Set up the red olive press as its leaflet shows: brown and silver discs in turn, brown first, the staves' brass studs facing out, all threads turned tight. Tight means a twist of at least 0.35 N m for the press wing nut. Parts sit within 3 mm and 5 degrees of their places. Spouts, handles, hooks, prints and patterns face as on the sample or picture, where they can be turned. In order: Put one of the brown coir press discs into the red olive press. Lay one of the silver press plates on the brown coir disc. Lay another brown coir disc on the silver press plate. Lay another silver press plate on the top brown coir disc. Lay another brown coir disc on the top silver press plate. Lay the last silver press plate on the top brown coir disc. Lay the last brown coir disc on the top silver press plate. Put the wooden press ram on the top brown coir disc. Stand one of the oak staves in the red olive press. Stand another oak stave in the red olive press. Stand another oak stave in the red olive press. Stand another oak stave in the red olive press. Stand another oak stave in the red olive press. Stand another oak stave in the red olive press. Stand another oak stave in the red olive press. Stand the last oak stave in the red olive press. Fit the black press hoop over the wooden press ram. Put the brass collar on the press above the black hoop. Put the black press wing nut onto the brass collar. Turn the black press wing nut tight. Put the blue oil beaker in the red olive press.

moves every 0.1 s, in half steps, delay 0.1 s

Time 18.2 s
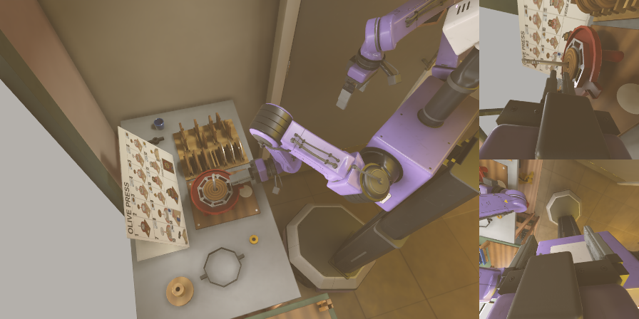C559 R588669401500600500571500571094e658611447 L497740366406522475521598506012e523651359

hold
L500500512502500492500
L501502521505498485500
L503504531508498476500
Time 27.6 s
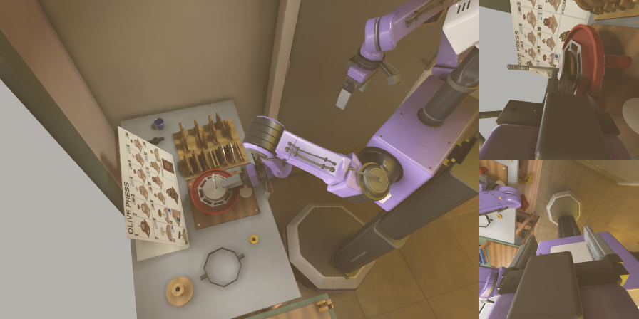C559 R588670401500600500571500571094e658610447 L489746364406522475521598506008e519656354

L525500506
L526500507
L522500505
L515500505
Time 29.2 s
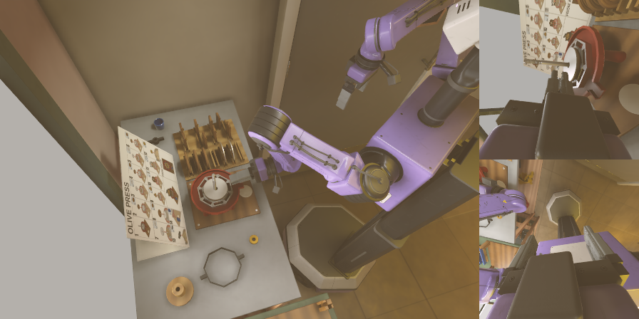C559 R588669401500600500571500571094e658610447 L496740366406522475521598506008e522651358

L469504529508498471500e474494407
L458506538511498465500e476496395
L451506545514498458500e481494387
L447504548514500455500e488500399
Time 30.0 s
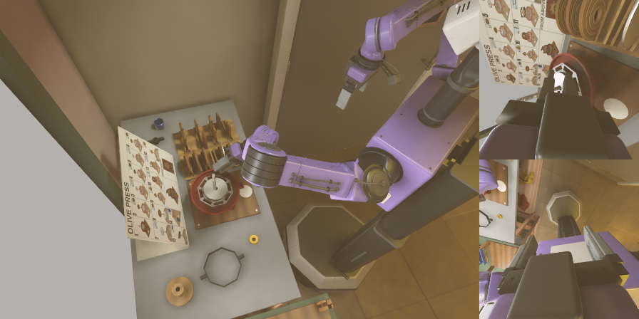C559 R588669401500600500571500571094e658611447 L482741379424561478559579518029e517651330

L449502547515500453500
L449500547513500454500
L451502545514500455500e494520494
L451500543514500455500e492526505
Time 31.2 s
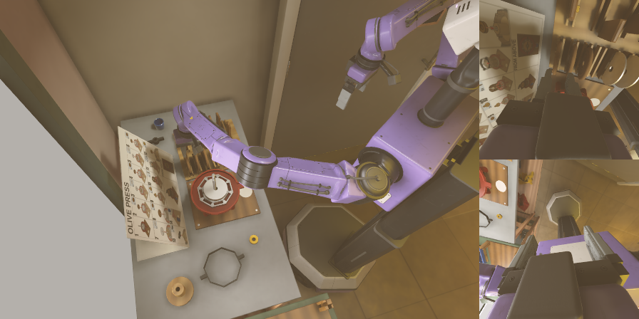C559 R588669401500600500571500571094e658611447 L455743396494600497595506531029e513664336

L487522501
hold
hold
hold
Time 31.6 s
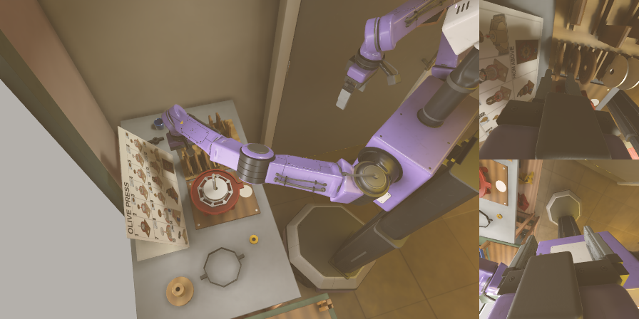C559 R588669401500600500571500571094e658611447 L453746397501600500595499531029e513670343

L500500500
hold
L500508500
L500524500
L500540500
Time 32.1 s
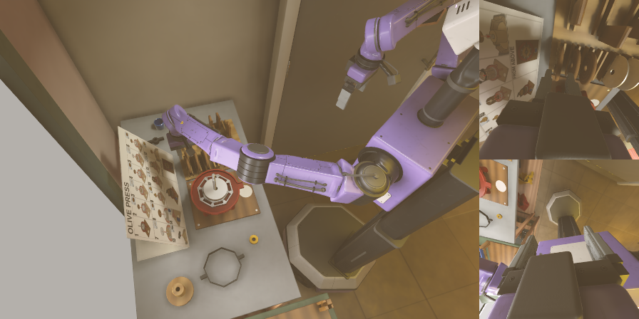C559 R588669401500600500571500571094e658611447 L453747397500600500595500531029e513670343

L498548501
L498540501
L500524500
hold
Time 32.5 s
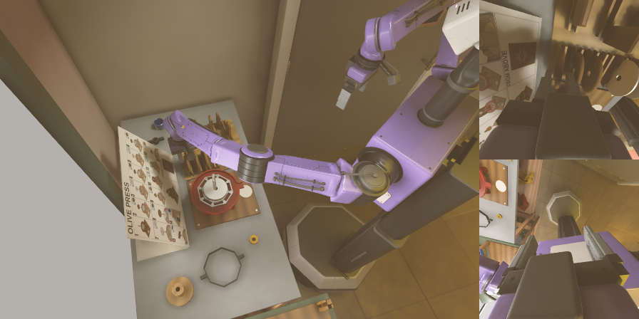C559 R588670401500600500571500571094e658611447 L453754397500600500595500531029e514674345

hold
L500500500500500500471
hold
hold
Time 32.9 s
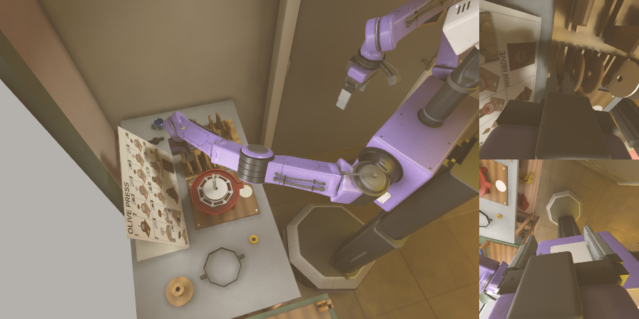C559 R588669401500600500571500571094e658611447 L453755397500600500595500531007e514674345

hold
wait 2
L500482500
L500462500
L501438497499498503500e497470473
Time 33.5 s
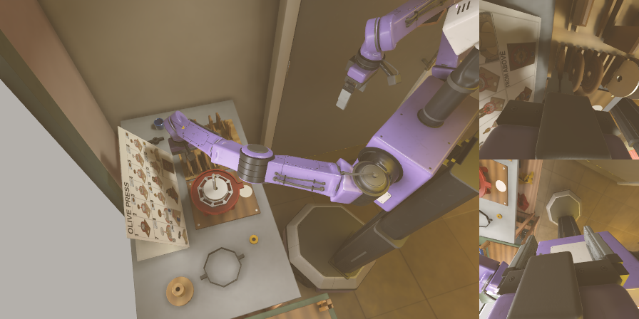C559 R588670401500600500571500571094e658611447 L453754397500600500595500531007e514674345

L505426492497498507500e497458466
L512428478491496520500e499442442
L521436466484496531500
L529446456480494539500
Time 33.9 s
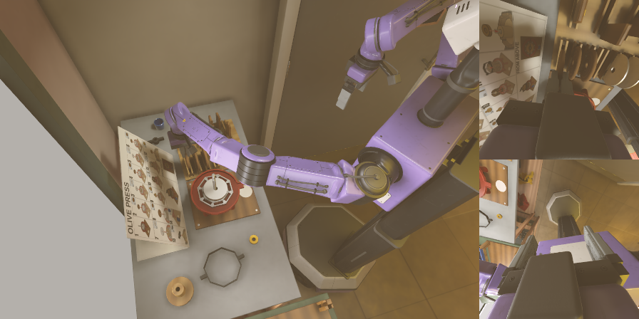C559 R588669401500600500571500571094e658611447 L453742395494600497594507533007e513668339

L529452453479494542500
L530454450477492543500
L530456450478492544500
L530456450478492544500e516460462
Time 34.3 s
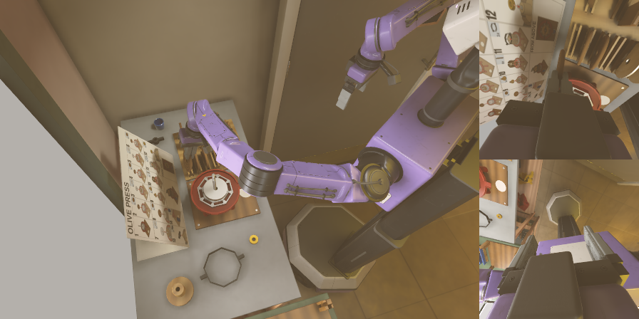C559 R588669401500600500571500571094e658611447 L458734387470594485588533534007e515656328

L531456452478494544500e516466469
L531456452477492543500e516466480
L532456454476492544500e516462492
L533456455476492544500e515460502
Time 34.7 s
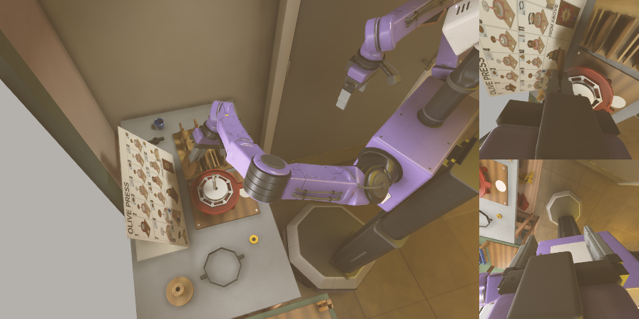C559 R588669401500600500571500571094e658611447 L464726379448581473575558531007e518650321

L534456457477492545500e516460511
L536456460477492545500
L539456461477492545500
L542458466476492544500
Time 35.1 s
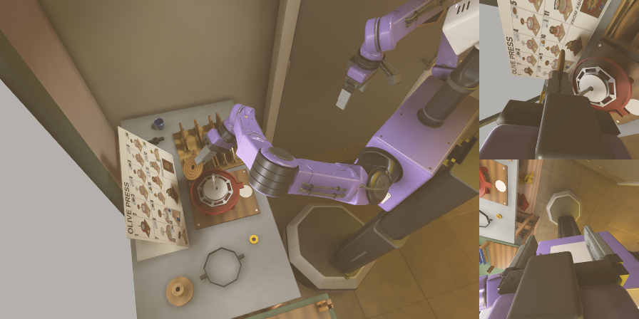C559 R588670401500600500571500571094e658611447 L470719372431561462556579526007e520643322

L546460468477492545500e527450568
L552464477477492545500e531454590
L558470483477492545500
L559486489477492543500
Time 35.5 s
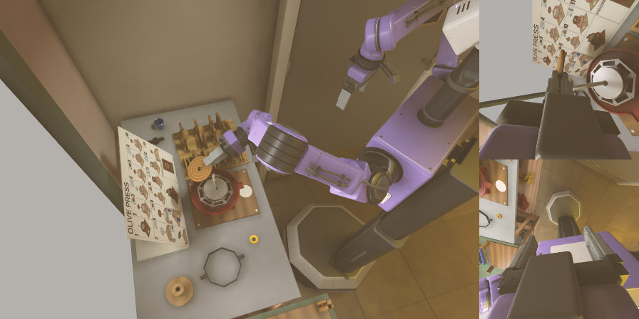C559 R588669401500600500571500571094e658611447 L478713367420536452532593516007e525635331

L560502493478492540500
L544524496484494531500e531516627
L528538499490496518500
L512534500
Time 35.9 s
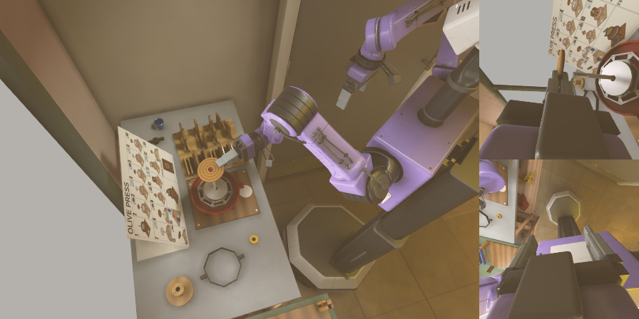C559 R588669401500600500571500571094e658611447 L487715366416511446509599506007e532633357

hold
hold
L500500500
hold
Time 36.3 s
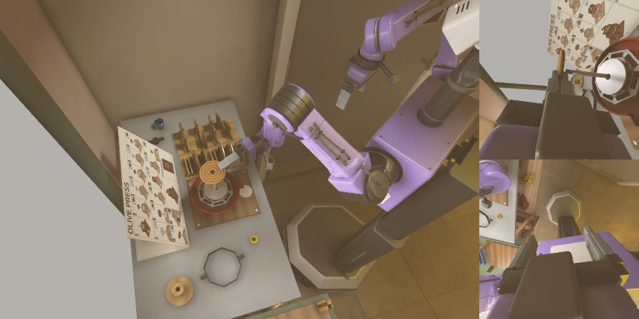C559 R588670401500600500571500571094e658611447 L487717365417511446509599506007e532635360

hold
hold
L500510500
L502522499
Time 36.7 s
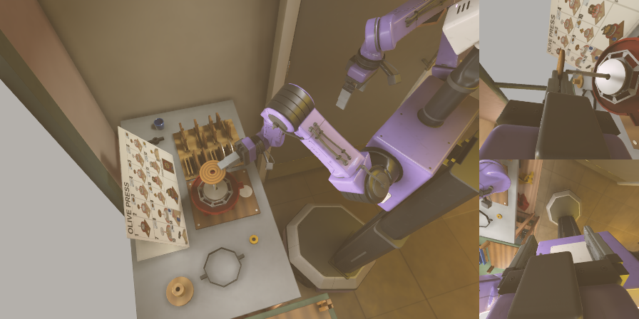C559 R588670401500600500571500571094e658611447 L487717366417511446509599506007e532635360

L502534499
L500544500e488534519
L500562500504500495500e478546514
L500584500508500490500e469558508
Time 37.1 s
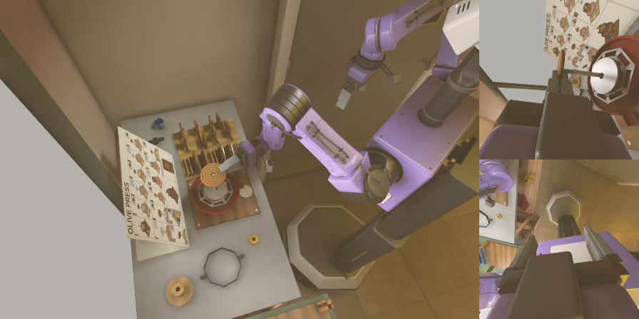C559 R588670401500600500571500571094e658611447 L488723366417511446509599506007e531639363

L499598498510500486500e466564503
L499602498509502485500e467568500
L499582498507502489500e476554499
L499558498e485542502
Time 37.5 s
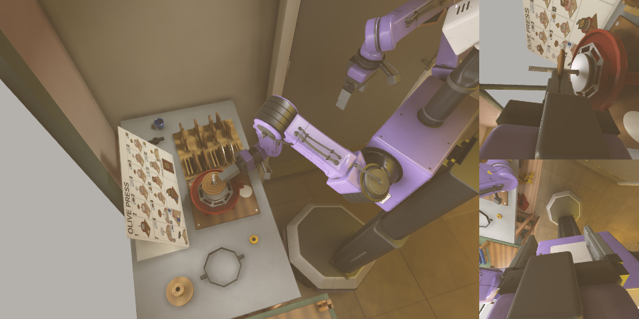C559 R588669401500600500571500571094e658611447 L487739365418519446516598510007e526649364

L500530500
hold
hold
L502500499
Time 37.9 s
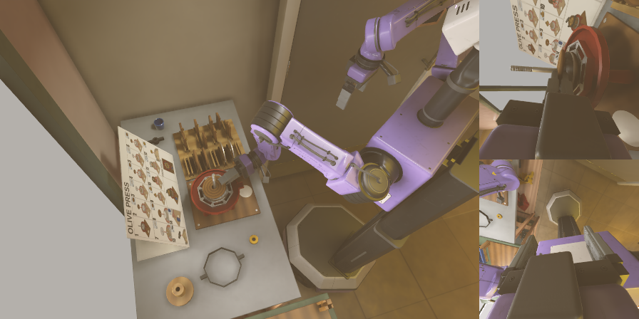C559 R588669401500600500571500571094e658611447 L487744365418521447518598512007e524655365

hold
hold
L500500500500500500510
L500500500500500500505
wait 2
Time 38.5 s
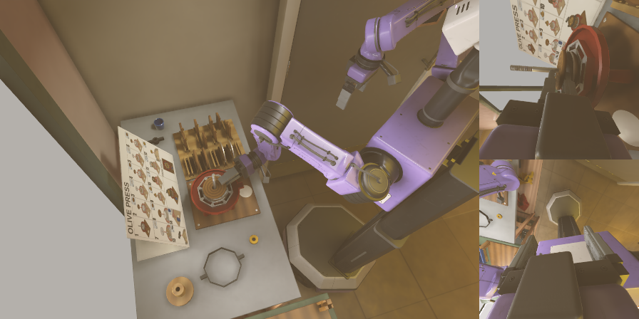C559 R588669401500600500571500571094e658611447 L487745365418521447518598512012e524655365

L505500504
L515500509
L524500516
L528500518
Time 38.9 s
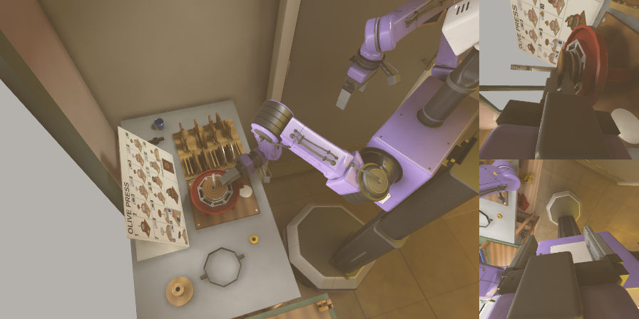C559 R588669401500600500571500571094e658611447 L488745366418522447518598512012e525655365

L524498516
L516498511
L511492507e500498500
L511480507e503486498
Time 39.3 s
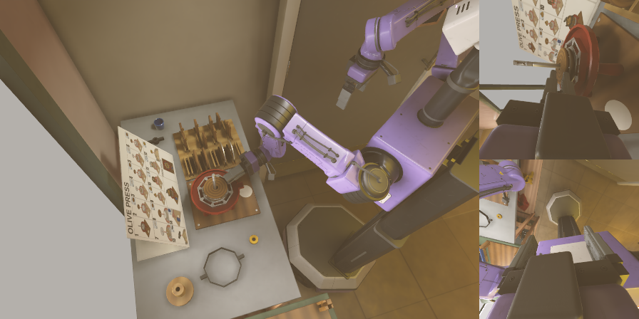C559 R588669401500600500571500571094e658611447 L492744368418521447518598512012e527654369

L513468509
L513458509
L509460506
hold
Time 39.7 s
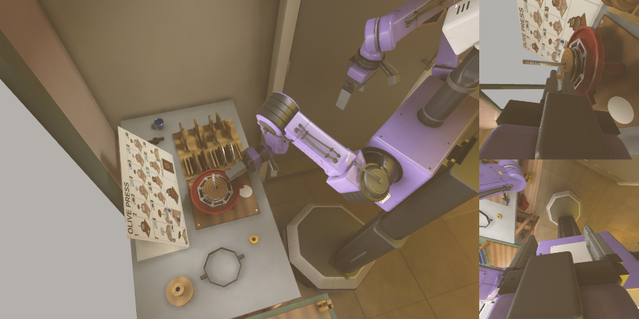C559 R588670401500600500571500571094e658611447 L494739370418522447518598512012e528651368

hold
hold
hold
hold
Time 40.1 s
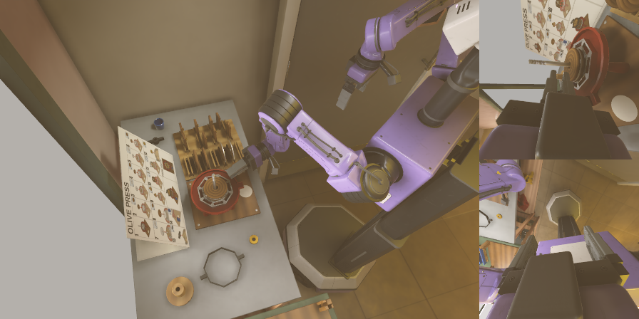C559 R588670401500600500571500571094e658611447 L494737370418522447518598512012e529648368

L499510498
L496524498
L492540495e487538506
L489548493
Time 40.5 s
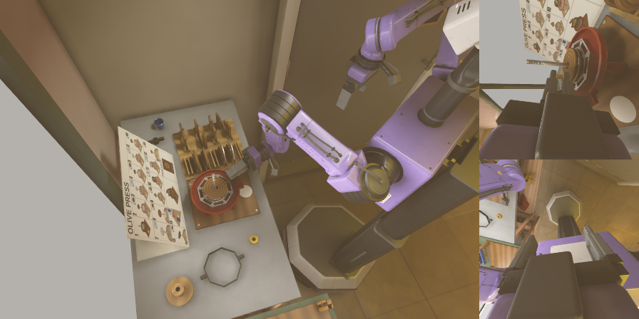C559 R588669401500600500571500571094e658611447 L494739370418521447518598512012e529649369

L487540491
L489524493
L491508494
L492502495
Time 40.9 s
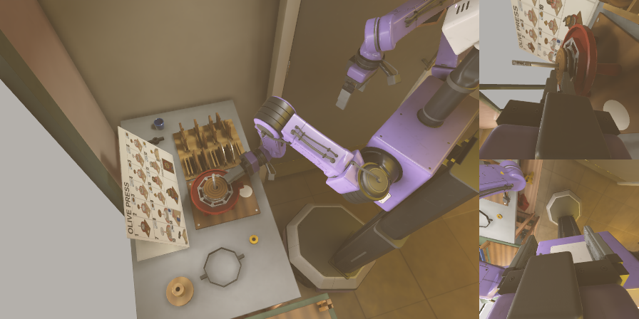C559 R588670401500600500571500571094e658611447 L492745368418521447518598511012e527655369

L495500496
hold
hold
hold
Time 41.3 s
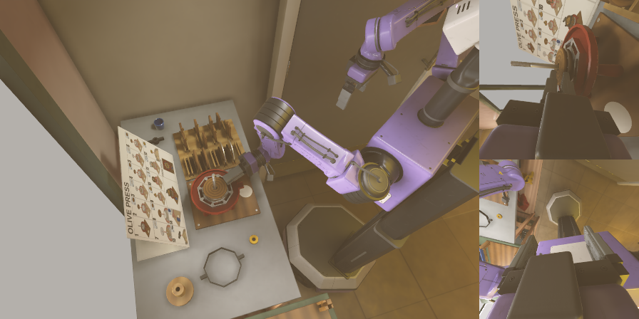C559 R588669401500600500571500571094e658611447 L491746368418521447518598512012e526655368

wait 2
L507496503
L511488507
L516474511
L517460513e512464497
L515456509e508464490
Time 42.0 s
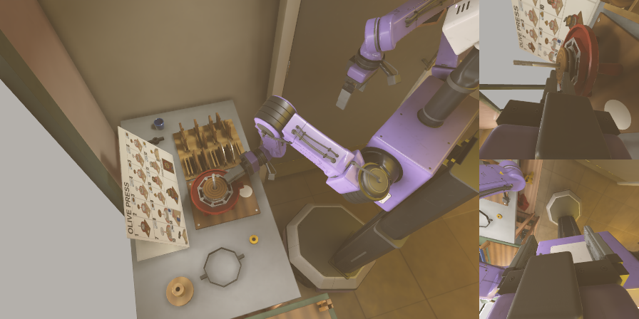C559 R588670401500600500571500571094e658611447 L493744369418522447518598512012e527654369

L509462506
L503476501
hold
hold
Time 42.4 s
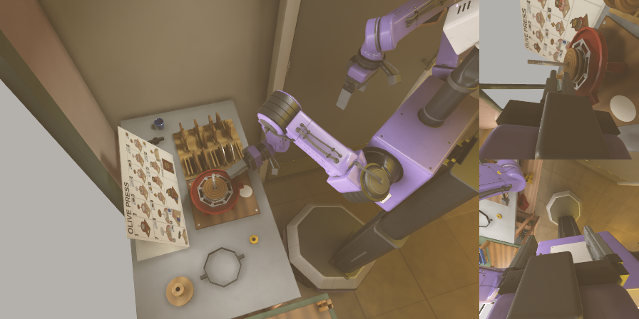C559 R588669401500600500571500571094e658611447 L495737370418522447518598512012e528649368

hold
hold
L501500509503500493500
L499504517508502486500
L498506527511504476500
